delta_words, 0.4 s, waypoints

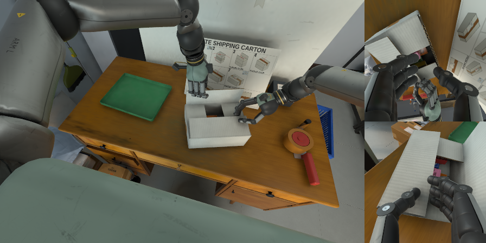R 249 564 389, -76 64 -9, -30 -23 93, 16, tips 0 -18 145, 23 13 146, 0 16 146, -23 15 146. L 83 474 458, 26 96 3, 39 -13 91, 27, tips 0 24 144, 23 -20 146, 0 -21 146, -23 -21 146. Base. Head 15 57. Camera 701, 0 84 54, 100 0 0

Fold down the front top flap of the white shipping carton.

R left 7 down 6 near 9 tipaway 31 ccw 23 tipleft 3 open 15t500491498i500509501m500507500r500508500 L left 18 down 15 away 18 tipnear 2 ccw 23 tipright 5 open 1t500500501i500498500m500498501r500498501 B500500500 E499500
